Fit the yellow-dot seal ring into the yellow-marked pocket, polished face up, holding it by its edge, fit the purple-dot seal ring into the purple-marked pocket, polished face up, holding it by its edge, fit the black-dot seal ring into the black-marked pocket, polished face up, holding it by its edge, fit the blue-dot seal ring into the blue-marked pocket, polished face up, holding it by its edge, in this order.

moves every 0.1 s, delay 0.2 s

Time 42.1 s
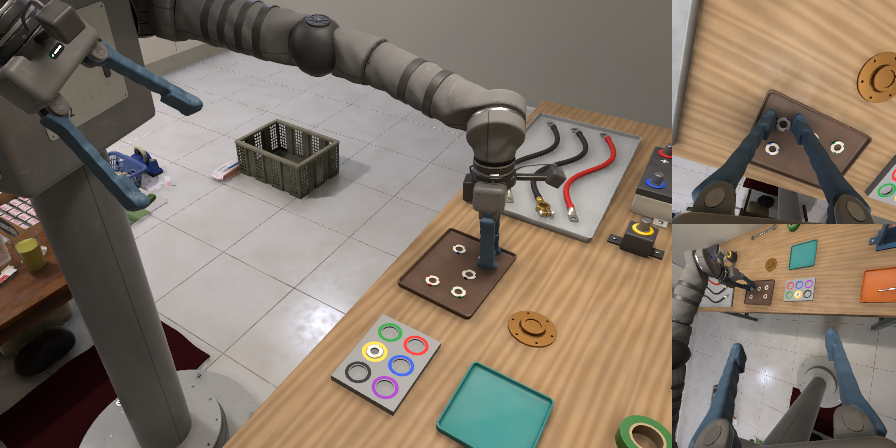C536 R453572378559579515472538412124e386566305 L566651423511599495463500407025e492573474

hold
L500502500500500500504
hold
L500502500500500500508
L500500500
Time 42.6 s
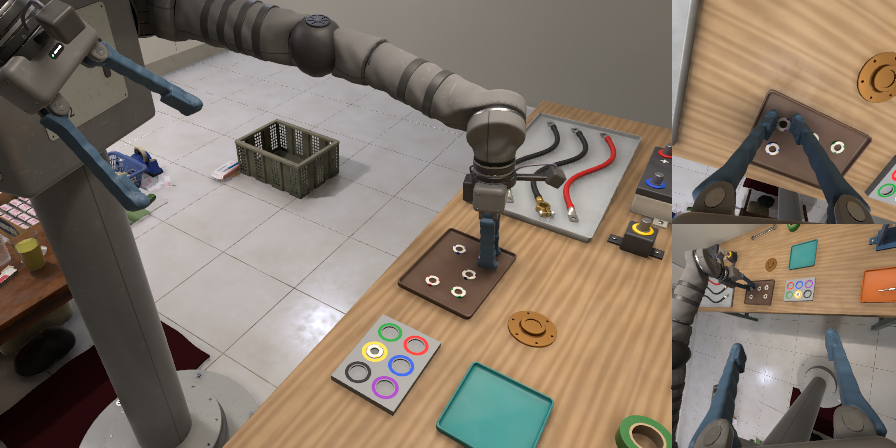C536 R453572378559579515472538412124e385566305 L566651423511599495463500407021e492573474

L500497500
L500493500
L500489500
L500490500
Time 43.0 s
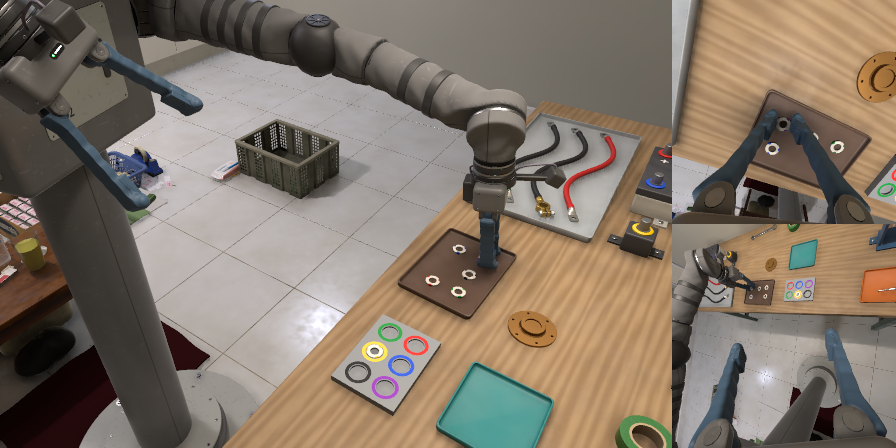C536 R453572378559579515472538412124e385566305 L566651423511599496463500407021e492573474

hold
hold
hold
L496497493498500495500
